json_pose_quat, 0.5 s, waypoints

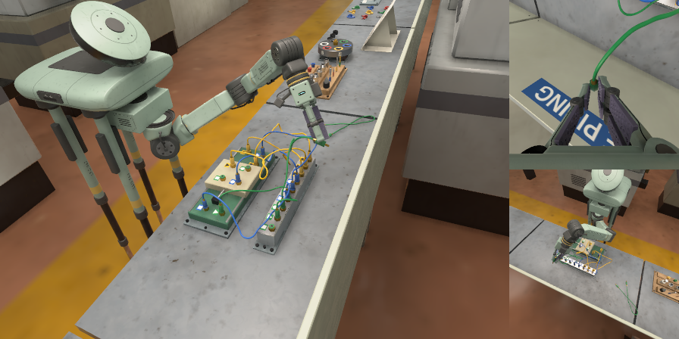R 857 -50 349, 50 -37 -78, -18 84 -51, 13. Base. Camera 1083 -825 893, -39 67 -63, 90 43 -9
{"arm": {"position": [0.857, -0.050, 0.349], "rotation": [0.231, -0.157, 0.930, -0.238], "gripper": 0.013}, "base": [0.000, 0.000, 0.000]}

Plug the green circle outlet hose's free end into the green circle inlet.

{"arm": {"position": [0.698, 0.007, 0.371], "rotation": [0.068, -0.384, 0.864, -0.319], "gripper": 0.000}}
